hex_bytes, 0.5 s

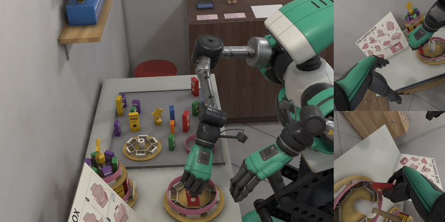R 23 891 882, -38 92 6, -5 4 -100, 6, tips 19 32 125, 18 61 124, 6 44 74, -10 40 66, -22 39 59. L 178 749 740, 0 100 0, 99 0 14, 96, tips 15 12 123, 21 -106 124, 4 -106 125, -13 -107 122, -28 -104 102. Base. Camera 1009, -3 57 82, 100 6 0

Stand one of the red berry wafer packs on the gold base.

8427FC8167F76BC7E8FFF800800800800800800800800800800800800800800800800800800800800800000800800800800800800800800800800800800800800800800800800
